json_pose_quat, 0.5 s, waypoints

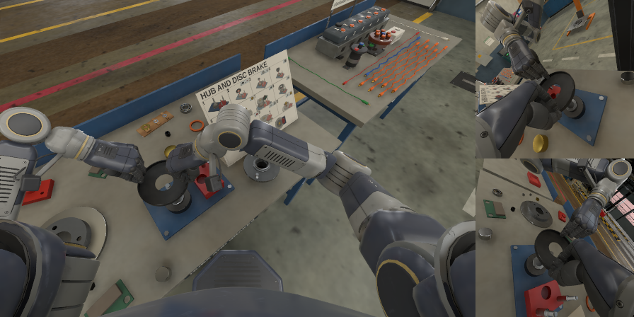R 333 140 186, 0 7 -100, 2 100 7, 0, tips 15 42 124, 17 52 126, 7 45 63, -10 43 56, -22 42 51. L 333 276 185, 0 -8 -100, -2 100 -8, 0, tips 16 -40 123, 17 -50 124, 6 -45 63, -10 -43 56, -22 -42 51. Base. Head 0 57. Camera 103 2 654, 54 0 -84, 0 -100 0
{"right": {"position": [0.333, 0.140, 0.186], "rotation": [0.001, 0.010, 0.999, 0.034], "gripper": 0.000, "thumb": [0.015, 0.042, 0.124], "index": [0.017, 0.052, 0.126], "middle": [0.007, 0.045, 0.063], "ring": [-0.010, 0.043, 0.056], "little": [-0.022, 0.042, 0.051]}, "left": {"position": [0.333, 0.276, 0.185], "rotation": [0.001, 0.009, -0.999, 0.038], "gripper": 0.000, "thumb": [0.016, -0.040, 0.123], "index": [0.017, -0.050, 0.124], "middle": [0.006, -0.045, 0.063], "ring": [-0.010, -0.043, 0.056], "little": [-0.022, -0.042, 0.051]}, "base": [0.000, 0.000, 0.000], "head": [0.002, 0.999]}

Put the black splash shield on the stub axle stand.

{"right": {"position": [0.334, 0.139, 0.098], "rotation": [0.000, 0.010, 0.999, 0.037], "thumb": [0.019, 0.068, 0.112], "index": [0.022, 0.025, 0.111], "middle": [0.007, 0.044, 0.063]}, "left": {"position": [0.335, 0.276, 0.099], "rotation": [0.002, 0.009, -0.999, 0.034], "thumb": [0.019, -0.063, 0.112], "index": [0.022, -0.026, 0.111], "ring": [-0.010, -0.042, 0.056]}}
